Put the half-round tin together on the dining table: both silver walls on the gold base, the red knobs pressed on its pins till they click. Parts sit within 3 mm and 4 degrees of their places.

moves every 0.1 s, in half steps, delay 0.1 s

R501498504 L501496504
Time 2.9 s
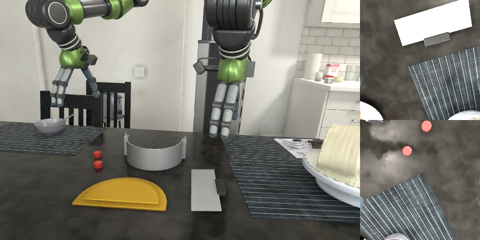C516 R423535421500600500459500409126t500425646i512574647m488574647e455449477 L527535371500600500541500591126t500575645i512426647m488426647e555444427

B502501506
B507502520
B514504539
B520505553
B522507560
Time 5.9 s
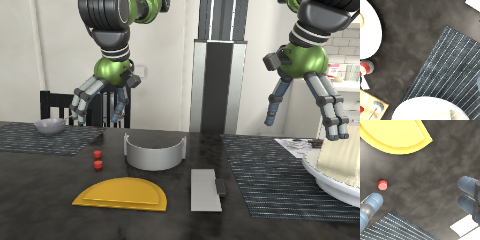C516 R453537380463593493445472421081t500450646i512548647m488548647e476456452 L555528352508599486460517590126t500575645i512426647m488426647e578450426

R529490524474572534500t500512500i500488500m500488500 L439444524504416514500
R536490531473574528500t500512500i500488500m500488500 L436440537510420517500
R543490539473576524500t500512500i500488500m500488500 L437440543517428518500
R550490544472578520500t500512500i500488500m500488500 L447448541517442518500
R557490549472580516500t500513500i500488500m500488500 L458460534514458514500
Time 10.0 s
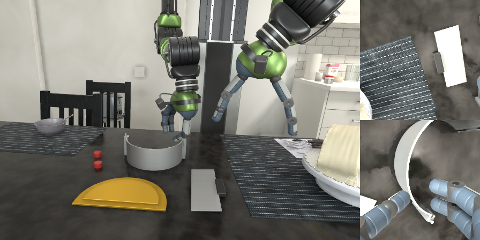C516 R496558409474590535446456572022t500480646i512519646m488519646e489489487 L538532361500600500409500541126t500575645i512426647m488426647e579475437

hold
hold
hold
L501500504
hold
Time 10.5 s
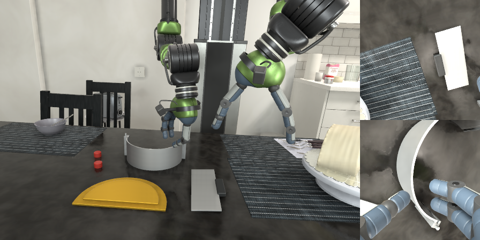C516 R496561409474590535446456572022t500480646i512519646m488519646e489495488 L538535361500600500409500541126t500575645i512426647m488426647e579481437

hold
R498520500
R496540499
R494550501
R496546501
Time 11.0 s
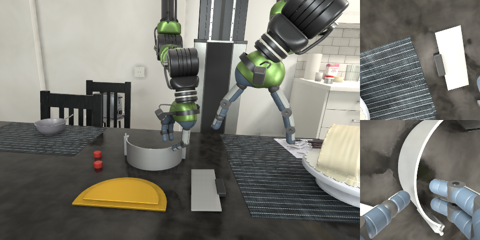C516 R495566409473590535446456572022t500480646i512519646m488519646e489495487 L538535361500600500409500541126t500575645i512426647m488426647e579481437

R498532502
R500516502
hold
Rt500504500i500496500m500496500
Rt500505500
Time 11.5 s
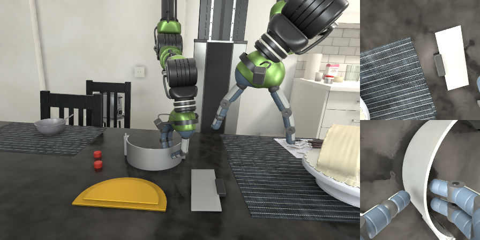C516 R495570409474590535446456572022t500480646i512519646m488519646e489495486 L538535361500600500409500541126t500575645i512426647m488426647e579481437

Rt500505500i500496500m500496500
Rt500505500i500495500m500495500
Rt500505500
Rt500505500i500495500m500495500
Rt500505500i500495500m500495500
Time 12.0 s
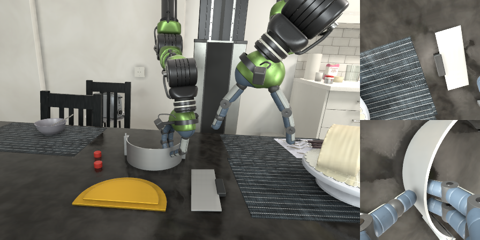C516 R495570409474590535446456572007t500488646i512512646m488512646e489495486 L538535361500600500409500541126t500575645i512426647m488426647e579481437

Rt500505500i500495500m500495500
Rt500500499i500499500m500498500
Rt500516491i500488494m500488494
Rt500530479i500476486m500476486
Rt500538469i500468479m500468479
Rt500536472
R500490502t500534474
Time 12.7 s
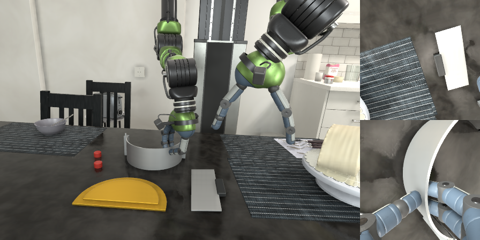C516 R495570409474590535446456572000t500495642i512509646m488508646e489495486 L538535361500600500409500541126t500575645i512426647m488426647e579481437

R500480502t500533475i500468480
R500468502
R500460502
R500456500
R500458502
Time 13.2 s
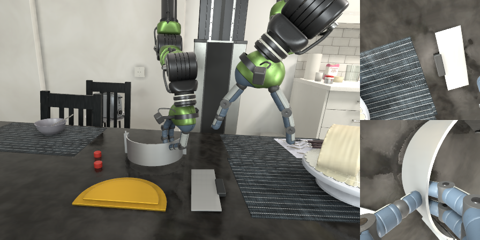C516 R495565409474590535446456572000t500495642i512509646m488509646e488495487 L538535361500600500409500541126t500575645i512426647m488426647e579481437

R500470502
hold
hold
Rt500533476i500467479m500468479
hold
hold
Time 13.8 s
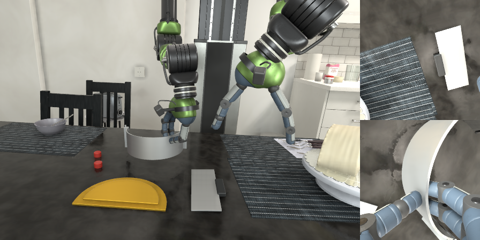C516 R495561409474590535446456572000t500495642i512509646m488508646e488495488 L538535361500600500409500541126t500575645i512426647m488426647e579481437

R489496493500490502500
R478494487500476502500
R465494478500460502500
R461494477500448502500
R458494475498440502500t500532477
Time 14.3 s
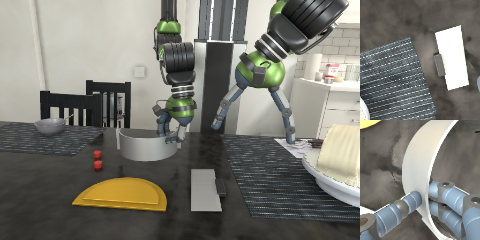C516 R491560406469590531436456564000t500495642i512509646m488508646e488495486 L538535361500600500409500541126t500575645i512426647m488426647e579481437

R459494477498436502500
R461494479498434502500
R463494481500434502500
R465494482498434502500
R467494482498434502500
